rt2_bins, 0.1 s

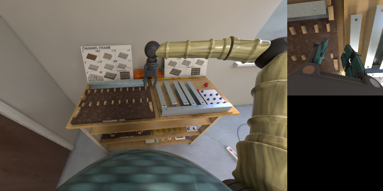R 661 -45 126, 1 1 -100, -28 -96 -1, 51. Base. Head 0 46. Camera 131 0 552, 70 0 -72, 0 -100 0

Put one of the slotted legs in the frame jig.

0 122 113 128 129 127 147 138 128 128 128 128 128
